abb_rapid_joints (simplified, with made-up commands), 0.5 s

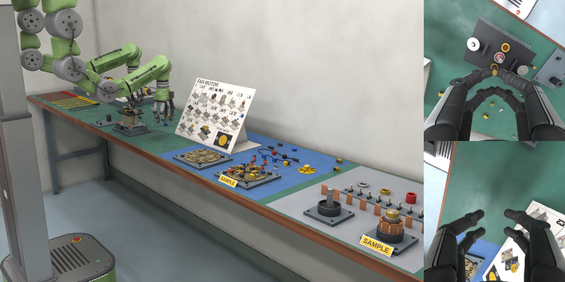R joints -3 1 39 71 124 143 99, 518 -177 109, 0 0 -100, 89 45 0, 33, tips 19 -25 146, 18 25 146, -18 25 147, -18 -25 147. L joints -14 -6 65 48 52 -137 3, 515 91 144, 0 0 -100, -45 89 0, 4, tips 19 10 146, 18 -10 146, -18 -4 145, -18 6 145. Torso joints 756. Base. Camera -548 -1906 641, 58 75 -30, 79 -62 -2
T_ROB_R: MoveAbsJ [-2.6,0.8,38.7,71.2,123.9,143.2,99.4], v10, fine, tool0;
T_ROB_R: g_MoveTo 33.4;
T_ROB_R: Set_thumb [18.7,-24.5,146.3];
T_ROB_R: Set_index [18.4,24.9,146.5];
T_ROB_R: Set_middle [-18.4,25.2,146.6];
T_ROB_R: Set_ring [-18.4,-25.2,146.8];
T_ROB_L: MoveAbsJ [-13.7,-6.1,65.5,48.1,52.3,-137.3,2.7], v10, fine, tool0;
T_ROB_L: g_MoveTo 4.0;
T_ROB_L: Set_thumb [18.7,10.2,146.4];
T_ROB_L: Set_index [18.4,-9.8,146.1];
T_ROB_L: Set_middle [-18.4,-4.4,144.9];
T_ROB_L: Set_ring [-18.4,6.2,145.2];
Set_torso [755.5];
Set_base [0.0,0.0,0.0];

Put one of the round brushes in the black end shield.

T_ROB_R: g_MoveTo 33.5;
T_ROB_R: Set_thumb [18.7,-24.6,146.2];
T_ROB_R: Set_index [18.4,25.0,146.4];
T_ROB_R: Set_middle [-18.4,25.5,146.5];
T_ROB_R: Set_ring [-18.4,-25.5,146.7];
T_ROB_L: MoveAbsJ [-13.7,-6.2,64.8,48.4,51.7,-136.6,2.1], v10, fine, tool0;
T_ROB_L: g_MoveTo 0.0;
T_ROB_L: Set_thumb [18.7,-3.3,140.3];
T_ROB_L: Set_index [18.4,9.6,136.9];
T_ROB_L: Set_middle [-18.4,11.8,136.7];
T_ROB_L: Set_ring [-18.4,-10.6,136.6];
